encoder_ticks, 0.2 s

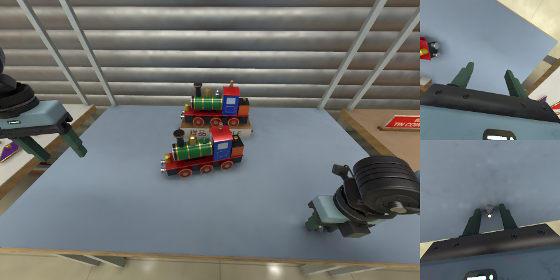R joints 128 68 -106 137 -97 80 -111, 365 -276 16, 0 1 -100, 0 -100 -1, 41. L joints 152 69 -104 114 105 -99 -122, 444 359 180, -1 1 -100, -22 97 1, 70. Torso joints 318. Base. Camera 224 3 443, 73 3 -69, 4 -100 0
3506,2824,839,3608,946,2962,786,41,3780,2831,867,3346,3244,925,659,70,318,0,0,2048

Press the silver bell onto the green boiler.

3506,2824,839,3608,946,2962,786,1,3780,2831,867,3346,3244,925,659,70,318,0,0,2048
